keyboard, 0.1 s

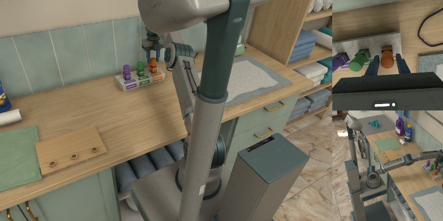R -43 670 1214, 0 100 0, 89 0 45, 41. Base. Camera 778, 3 64 77, 100 -4 0

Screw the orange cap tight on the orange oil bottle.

> d1 r1 q12
